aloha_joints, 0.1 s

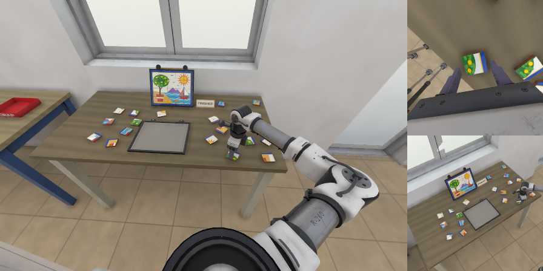R joints 50 85 -94 101 -96 87 -27, 750 2 40, 0 -1 -100, 98 -21 0, 66. Torso joints 640. Base. Camera 248 21 633, 68 18 -71, 26 -97 0
[0.879, 1.483, -1.641, 1.764, -1.676, 1.522, -0.469, 0.60, 0.640, 0.000, 0.000, 0.000]

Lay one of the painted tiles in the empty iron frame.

[0.879, 1.478, -1.647, 1.762, -1.682, 1.516, -0.471, 0.60, 0.639, 0.000, 0.000, 0.000]
